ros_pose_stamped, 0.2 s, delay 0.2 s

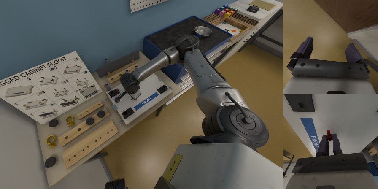R 417 -243 915, -2 -12 -99, 100 -7 -1, 14. L 78 361 393, -31 43 -84, 93 31 -19, 94. Base. Head -51 62. Camera 200 -51 1472, 29 -37 -88, -78 -63 0
right_pose: {position: {x: 0.4165, y: -0.2434, z: 0.9152}, orientation: {x: 0.729, y: 0.682, z: -0.047, w: 0.036}}
right_gripper: {position: 0.0144}
left_pose: {position: {x: 0.0776, y: 0.3608, z: 0.3926}, orientation: {x: -0.582, y: -0.764, z: -0.081, w: 0.267}}
left_gripper: {position: 0.0940}
base: {forward: 0.0000, left: 0.0000, turn_left: 0.000}
head: {pan: -0.893, tilt: 1.081}

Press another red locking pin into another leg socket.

right_pose: {position: {x: 0.3825, y: -0.1846, z: 0.9308}, orientation: {x: 0.744, y: 0.594, z: -0.244, w: 0.184}}
right_gripper: {position: 0.0122}
left_pose: {position: {x: 0.0778, y: 0.3619, z: 0.3929}, orientation: {x: -0.582, y: -0.764, z: -0.082, w: 0.267}}
base: {forward: 0.0000, left: -0.0001, turn_left: 0.000}
head: {pan: -0.891, tilt: 1.081}
